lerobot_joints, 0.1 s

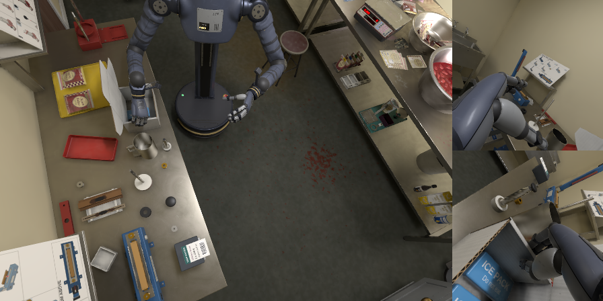R joints 7 33 -1 115 23 -73 -14, 532 -349 953, 21 -32 -92, 93 37 8, 4, tips 15 39 124, 20 58 125, 3 57 125, -12 57 121, -27 54 109. L joints 22 35 -22 116 61 -26 56, 559 77 1170, 20 -96 -17, -94 -15 -29, 96, tips 15 12 123, 21 -106 124, 4 -106 125, -13 -107 122, -28 -104 102. Torso joints 775. Base. Camera 1079 -51 2062, -33 12 -94, 4 99 11
{"right_j1.pos": 7.1, "right_j2.pos": 32.9, "right_j3.pos": -1.1, "right_j4.pos": 115.0, "right_j5.pos": 23.3, "right_j6.pos": -72.7, "right_j7.pos": -13.6, "right_grip.pos": 4, "right_thumb_x.pos": 15.3, "right_thumb_y.pos": 39.0, "right_thumb_z.pos": 123.6, "right_index_x.pos": 19.6, "right_index_y.pos": 58.4, "right_index_z.pos": 125.0, "right_middle_x.pos": 3.4, "right_middle_y.pos": 56.9, "right_middle_z.pos": 125.4, "right_ring_x.pos": -12.4, "right_ring_y.pos": 57.1, "right_ring_z.pos": 120.8, "right_little_x.pos": -27.1, "right_little_y.pos": 54.0, "right_little_z.pos": 109.4, "left_j1.pos": 21.7, "left_j2.pos": 34.5, "left_j3.pos": -21.8, "left_j4.pos": 115.6, "left_j5.pos": 61.0, "left_j6.pos": -26.1, "left_j7.pos": 56.4, "left_grip.pos": 100, "left_thumb_x.pos": 15.0, "left_thumb_y.pos": 12.0, "left_thumb_z.pos": 123.1, "left_index_x.pos": 21.1, "left_index_y.pos": -105.6, "left_index_z.pos": 124.2, "left_middle_x.pos": 4.0, "left_middle_y.pos": -106.2, "left_middle_z.pos": 125.3, "left_ring_x.pos": -12.6, "left_ring_y.pos": -106.9, "left_ring_z.pos": 121.5, "left_little_x.pos": -28.1, "left_little_y.pos": -104.4, "left_little_z.pos": 102.2, "t1.pos": 775.5, "forward.pos": 0.0, "left.pos": 0.0, "turn_left.pos": 0.0}

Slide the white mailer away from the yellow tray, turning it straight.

{"right_j1.pos": 9.2, "right_j2.pos": 32.2, "right_j3.pos": -2.4, "right_j4.pos": 112.5, "right_j5.pos": 23.0, "right_j6.pos": -72.2, "right_j7.pos": -13.9, "right_grip.pos": 0, "right_thumb_x.pos": 15.9, "right_thumb_y.pos": 63.1, "right_thumb_z.pos": 112.6, "right_index_x.pos": 19.7, "right_index_y.pos": 43.8, "right_index_z.pos": 119.4, "right_middle_x.pos": 4.3, "right_middle_y.pos": 47.5, "right_middle_z.pos": 121.1, "right_ring_x.pos": -12.4, "right_ring_y.pos": 55.2, "right_ring_z.pos": 119.8, "right_little_x.pos": -27.2, "right_little_y.pos": 53.9, "right_little_z.pos": 109.4, "left_j1.pos": 21.9, "left_j2.pos": 34.5, "left_j3.pos": -21.9, "left_j4.pos": 115.4, "left_j5.pos": 61.1, "left_j6.pos": -26.1, "left_j7.pos": 56.3, "left_grip.pos": 100, "left_thumb_x.pos": 15.0, "left_thumb_y.pos": 11.9, "left_thumb_z.pos": 123.1, "left_index_x.pos": 21.1, "left_index_y.pos": -105.6, "left_index_z.pos": 124.2, "left_middle_x.pos": 4.0, "left_middle_y.pos": -106.2, "left_middle_z.pos": 125.3, "left_ring_x.pos": -12.6, "left_ring_y.pos": -106.9, "left_ring_z.pos": 121.5, "left_little_x.pos": -28.1, "left_little_y.pos": -104.4, "left_little_z.pos": 102.2, "t1.pos": 775.3, "forward.pos": 0.0, "left.pos": 0.0, "turn_left.pos": 0.0}
